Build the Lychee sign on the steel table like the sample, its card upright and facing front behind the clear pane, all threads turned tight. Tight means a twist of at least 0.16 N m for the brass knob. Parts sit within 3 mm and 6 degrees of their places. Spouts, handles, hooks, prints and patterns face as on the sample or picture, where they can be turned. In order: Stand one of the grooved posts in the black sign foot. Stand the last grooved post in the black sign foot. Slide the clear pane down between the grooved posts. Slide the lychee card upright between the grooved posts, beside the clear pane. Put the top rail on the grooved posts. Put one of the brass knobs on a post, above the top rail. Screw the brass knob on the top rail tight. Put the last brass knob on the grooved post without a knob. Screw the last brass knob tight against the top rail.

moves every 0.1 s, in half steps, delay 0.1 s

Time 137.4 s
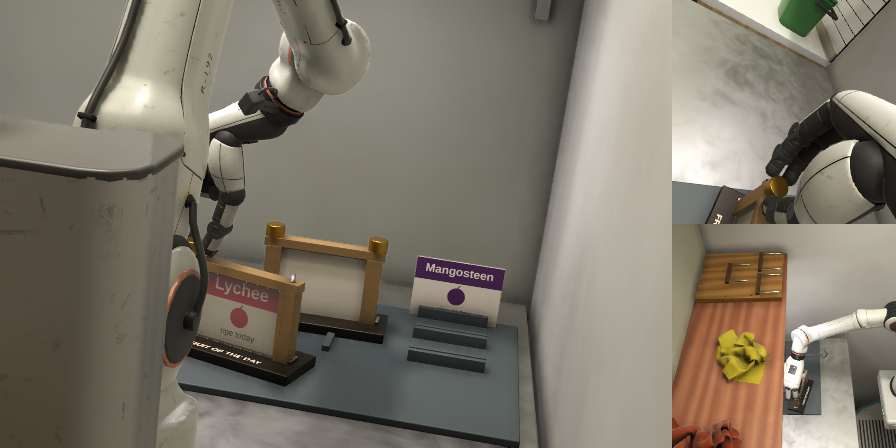C516 R468603583496600501420497559020t521544677i534584678m509585679r486557594l470555584e476493479

R501498495503572498500t501514496r500500496l501501496
R500498496502552496500r500500496l501501496
R500498496502536496500m499492497r500500496
R500498496502530499500r500501496l501501497
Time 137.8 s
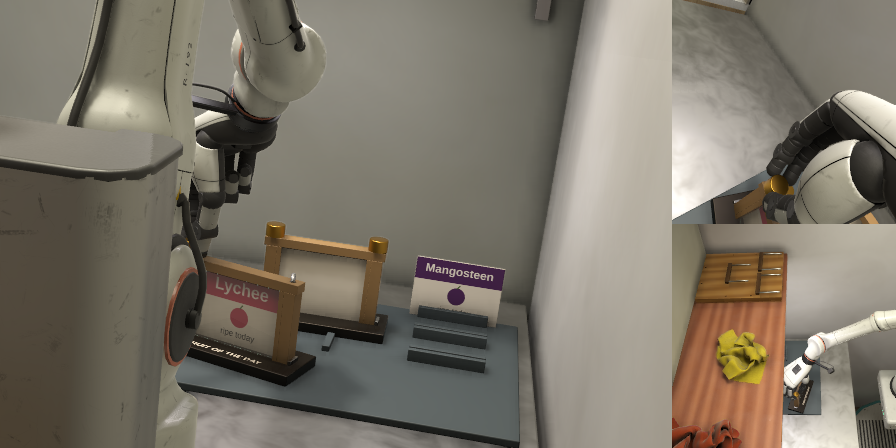C516 R468603583497600503460496591017t521546676i533584678m509585678r486557588l470556579e470489465

R500498496502528499500r500501496l500501497
R501498497501528497500
R502498496501528497500r500501496l500501497
R501498497501528497500
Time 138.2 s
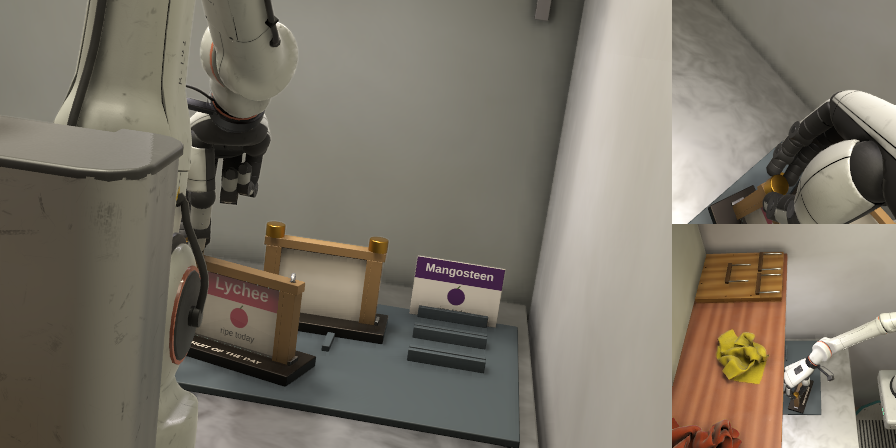C516 R468603583498600503481496598017t521546676i533584678m509585678r486558584l470558575e469488461

R501498497502526499500
R500498496500522500500r499502498l500501499
R500498496500520500500
R501498497499522498500
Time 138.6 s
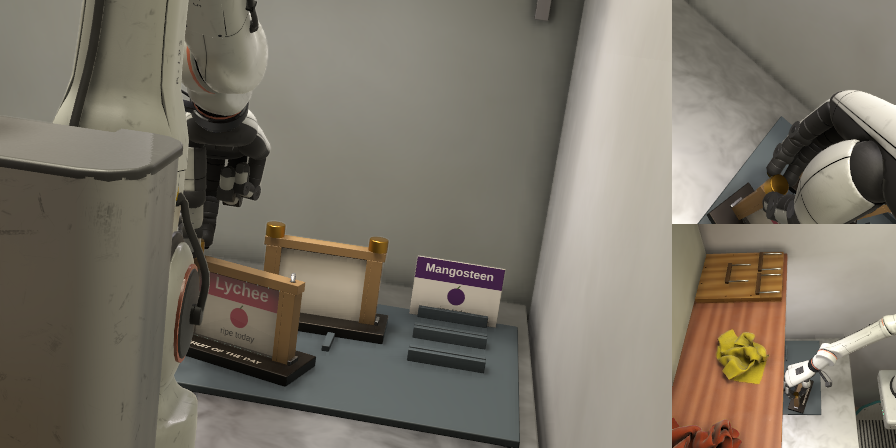C516 R468603583499600504501496600017t521546676i533584678m509585678r486559581l469559573e467487458

R500498496499522498500t500512497r500502499
R501498497499522498500
R501498497500522500500
R500498496500522500500
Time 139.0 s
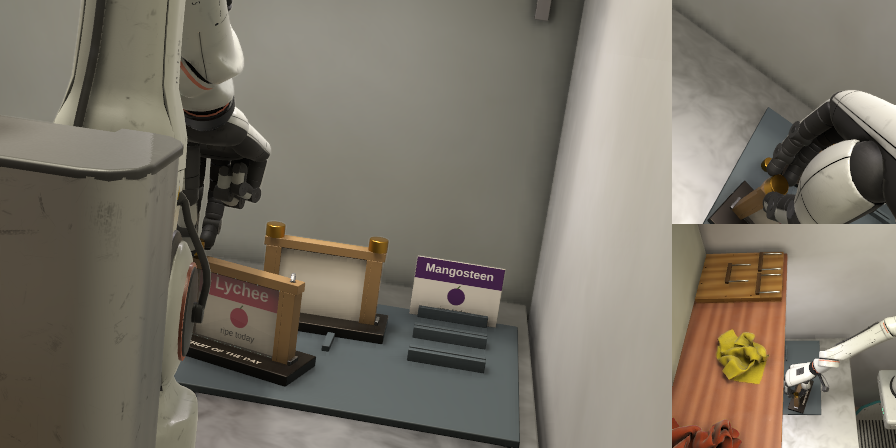C516 R468603583500600504518496598017t521546676i533584678m509585678r486561580l469559572e467487458

R500498496499524498500
R500500496499534498500
R500500496499544498500
R501498497499550498500
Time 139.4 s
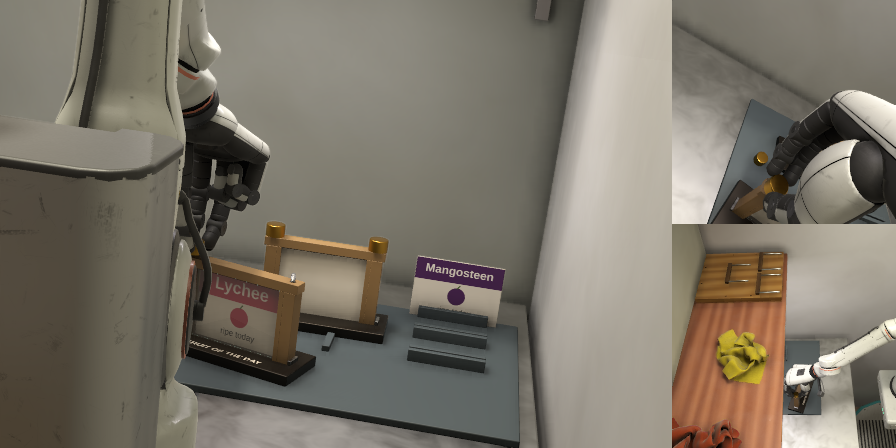C516 R468603583501600504538496593017t521547676i533584678m509585678r486561579l469559572e466487459

R501498497499556498500
R501500497499568498500
R499500498499582498500
R499498498499588498500
